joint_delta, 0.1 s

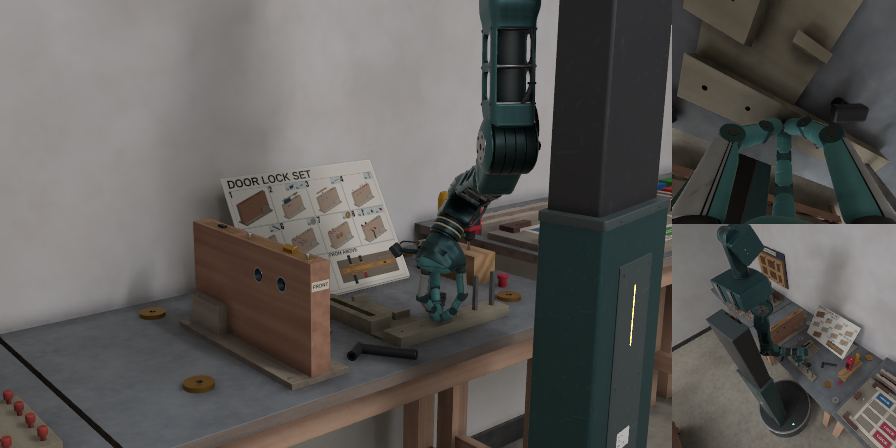R joints 41 -14 83 33 -93 53, 231 -54 37, 0 -1 -100, -16 -99 1, 4, tips 0 -11 151, 9 5 151, -8 5 151. Torso joints 837. Base. Camera -689 1244 592, 66 -72 -23, -74 -68 0

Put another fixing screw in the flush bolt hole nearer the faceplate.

R500495519500489508496t500507497i492495495m508495495 B500500500
